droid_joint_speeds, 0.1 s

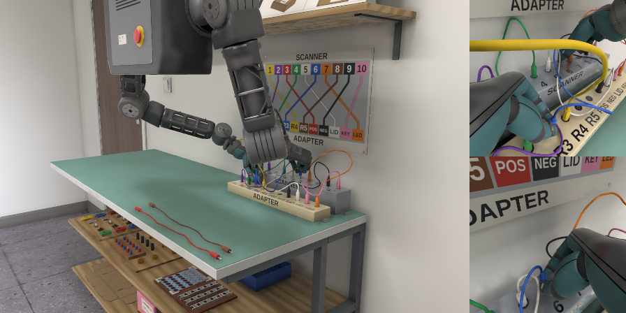R joints 12 8 -48 88 -30 -68 118, 536 -19 107, 43 37 -82, 65 -76 -1, 0, tips 15 37 124, 16 58 126, 7 45 63, -10 43 56. L joints 10 40 -43 91 75 -34 -2, 434 112 68, -25 -52 -82, -91 41 1, 0, tips 15 -37 125, 16 -57 126, 6 -45 63, -10 -43 56. Torso joints 526. Base. Camera -510 -971 444, 60 77 -20, 79 -61 0

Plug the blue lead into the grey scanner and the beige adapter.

[-0.03, 0.03, 0.01, 0.01, 0.00, 0.03, 0.01, 1.00, 0.000, 0.000, 0.000, 0.000, 0.000, 0.000, 0.000, 0.000, 0.000, 0.000, 0.000, 0.000, 0.09, -0.02, -0.03, -0.07, -0.06, -0.19, 0.16, 1.00, 0.000, 0.000, 0.000, 0.000, 0.000, 0.000, 0.000, 0.000, 0.000, 0.000, 0.000, 0.000, -0.001, 0.000, 0.000, 0.00]
